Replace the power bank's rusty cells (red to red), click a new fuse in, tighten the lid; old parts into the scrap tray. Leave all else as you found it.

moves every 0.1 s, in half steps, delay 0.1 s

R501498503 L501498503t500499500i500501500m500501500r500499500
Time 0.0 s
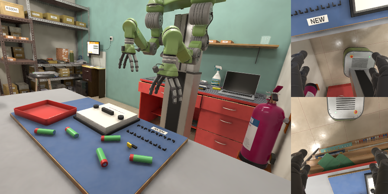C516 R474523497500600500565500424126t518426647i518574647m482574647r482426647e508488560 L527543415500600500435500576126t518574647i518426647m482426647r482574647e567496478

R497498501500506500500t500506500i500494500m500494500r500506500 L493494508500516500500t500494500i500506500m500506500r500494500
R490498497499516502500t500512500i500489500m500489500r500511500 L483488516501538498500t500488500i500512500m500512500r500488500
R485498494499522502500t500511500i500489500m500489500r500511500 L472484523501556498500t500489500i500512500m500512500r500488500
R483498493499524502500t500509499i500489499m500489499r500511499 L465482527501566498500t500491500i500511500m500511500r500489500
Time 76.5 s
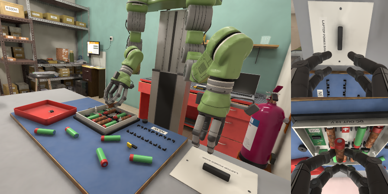C516 R466554409467584456580500440012t518487645i518515646m482505645r482496645e482523511 L548553341500600500439500421031t519524647i518476647m482476646r482524646e557512414

hold
hold
R478486502
R454474500
R428480500
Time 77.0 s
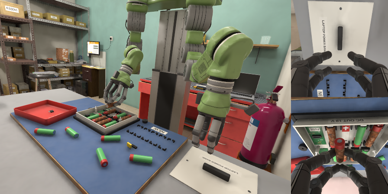C516 R464553409467584456580500440012t518487645i518515646m482505645r482496645e482522511 L548553341500600500439500421031t519524647i518476647m482476646r482524646e557512414

R405492499
R393498501
R391498500t500524487i500464478m500467477r500534476
R391498500t500528484i500458473m500462471r500538470
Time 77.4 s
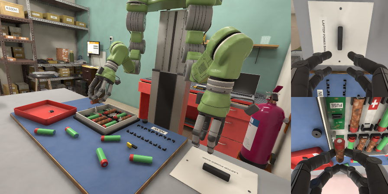C516 R446551408468584456580500440012t518487645i518515646m482505645r482496645e481522508 L548553341500600500439500421031t519524647i518476647m482476646r482524646e557512414

R394498499t500531480i500454466m500458464r500542463
R394498499t501535476i500450460m500455458r500546457
R394498499t501538472i500447454m500452451r500548450
R396500499t500539471i500446451m500451449r500549447
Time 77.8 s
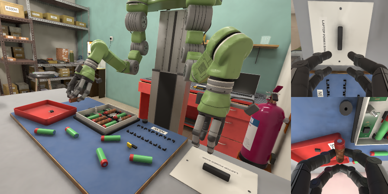C516 R425551408468584456580499440011t518488645i518515646m482505645r482496645e476522500 L548553341500600500439500421031t519524647i518476647m482476646r482524646e557512414

R402508500
R427528501
R456550501
R483556502
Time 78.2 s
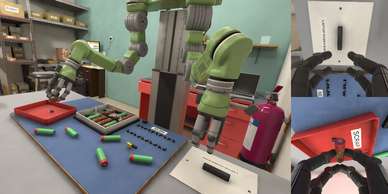C516 R402554407468584456580499440010t518488644i518515646m482505645r482496645e468521494 L548553341500600500439500421031t519524647i518476647m482476646r482524646e557512414

R499548502
R504526502
Rt501534477i500449459m500454458r500546456
Rt501529482i500454467m500459466r500541465
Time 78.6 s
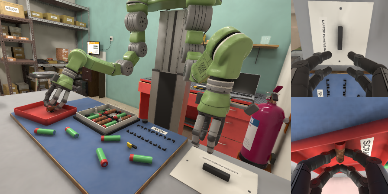C516 R400563407467584456580500440010t518488644i518515646m482505645r482496645e468523494 L548553341500600500439500421031t519524647i518476647m482476646r482524646e557512414

Rt501524487i500461476m500465475r500536474
R501500503t500519491i500468483m500472482r500529481
Rt500518491i500469484m500473483r500528482
R501502503
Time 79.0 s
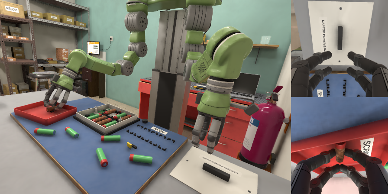C516 R400563407467584456580500440011t519488645i518515646m482505645r482496645e468523494 L548553341500600500439500421031t519524647i518476647m482476646r482524646e557512414

R502502501
hold
Rt500524487i500464478m500467477r500533476
R501502503t500528484i500459473m500462471r500538470
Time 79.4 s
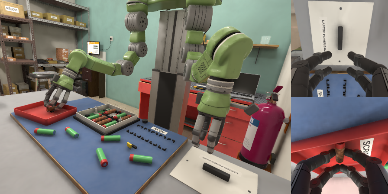C516 R400563407467584456580500440012t519487645i518515646m482505645r482496645e468523494 L548553341500600500439500421031t519524647i518476647m482476646r482524646e557512414

Rt500532480i500454467m500458465r500542464
R501504503t500517492i500474487m500476486r500525485
R501506503t500499500i500500501m500500501r500500501
R501504503i500501500m500501500r500499500
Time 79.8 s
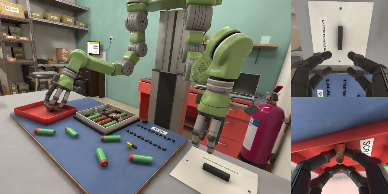C516 R400563407467584456580500440011t518487645i518515646m482505645r482496645e468523494 L548553341500600500439500421031t519524647i518476647m482476646r482524646e557512414

R502500501t500498500i500501500m500501500r500499500
R500488500t500498500i500501499m500501499r500499499
R499474502t500497500i500502499m500502499r500498499
R499472502t500494500i500505500m500510500r500491500
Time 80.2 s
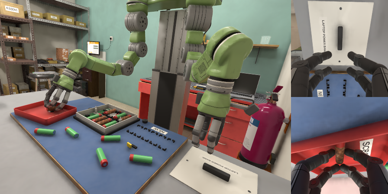C516 R400563407467584456580500440017t518484645i518517646m482508646r482493646e468523494 L548553341500600500439500421031t519524647i518476647m482476646r482524646e557512414

Rt500495501i500504501m500511501r500488501
Rt500498501i500501501
R501498503m500505501
Rr500497500
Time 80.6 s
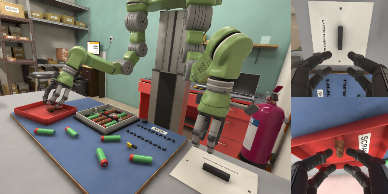C516 R400559407467584456580500440026t518479646i518521646m482516646r482485646e468522494 L548553341500600500439500421031t519524647i518476647m482476646r482524646e557512414

Rm500502500
R507488504t500495500i500505500m500507500r500494500
R520468506501500503500t500489500i500511500m500512500r500488500
R546462511503500504500t500484500i500516500m500516500r500484500
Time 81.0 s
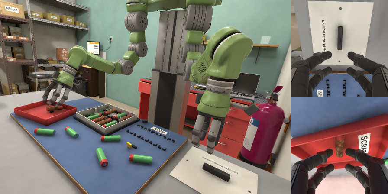C516 R400559407467584456580500440024t518480646i518520647m482519647r482480647e468522494 L548553341500600500439500421031t519524647i518476647m482476646r482524646e557512414

R576474518502500505500t500482500i500518500m500518500r500482500
R597488523502500508500t500482500i500519500m500519500r500481500
R603494524502500508500t500482500i500519500m500519500r500481500
R606494523502500508500t500482500i500519500m500519500r500481500
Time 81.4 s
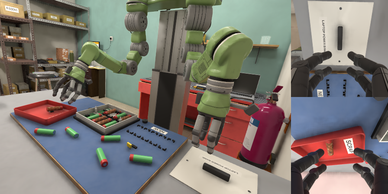C516 R415553410463583458580505440065t518459647i518540647m482540647r482460647e476523501 L548553341500600500439500421031t519524647i518476647m482476646r482524646e557512414

R606496523502498508500t500482500i500519500m500519500r500481500
R606496523503498506500t500487500i500514500m500514500r500486500
R603496524505500507500i500509499r500491499
R591496522503500506500
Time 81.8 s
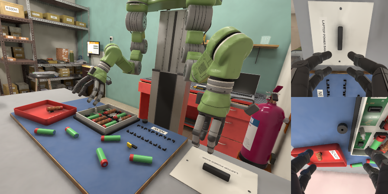C516 R437552415458581459579511440109t518437647i518562647m482562647r482438647e482523513 L548553341500600500439500421031t519524647i518476647m482476646r482524646e557512414

R573498517502498505500r500499499
R549500510
R522500505502500501500
hold
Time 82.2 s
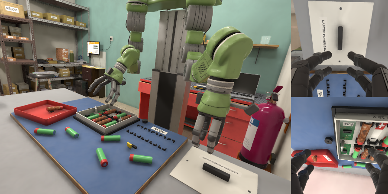C516 R453551419455580460579515441115t518435647i518566647m482565647r482435646e482523518 L548553341500600500439500421031t519524647i518476647m482476646r482524646e557512414

Re500488504
hold
hold
hold
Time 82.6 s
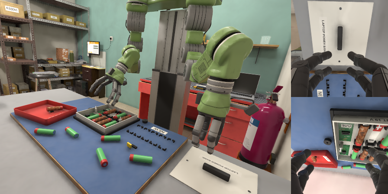C516 R454551419455580461579516441115t518434647i518566647m482565647r482435646e482522518 L548553341500600500439500421031t519524647i518476647m482476646r482524646e557512414

hold
R499498502
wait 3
R499516502
R499530502
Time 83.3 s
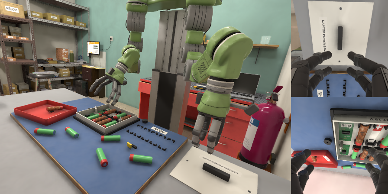C516 R454551419455580461579516441115t518434647i518566647m482565647r482435646e482522518 L548553341500600500439500421031t519524647i518476647m482476646r482524646e557512414

R499532502
R499530502
R501528503
R501528503
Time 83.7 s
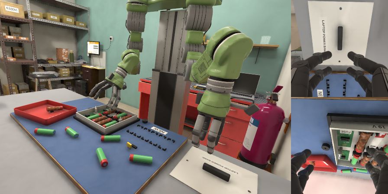C516 R453558419455580461579516441115t518435647i518566647m482565647r482435646e482523519 L548553341500600500439500421031t519524647i518476647m482476646r482524646e557512414

R498522504
R494514506
R489508512
R482508517
